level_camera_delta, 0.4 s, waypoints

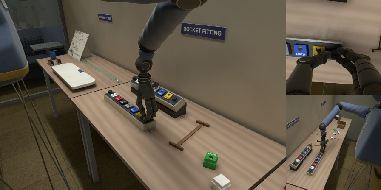R -6 541 903, 0 100 0, 59 0 -81, 14, tips 0 -18 176, 15 19 177, -15 18 177. Base. Camera 1396, -2 43 90, 100 4 0

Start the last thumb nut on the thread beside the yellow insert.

R502502500500593500487t500517493i500486495m500489496 B500500500
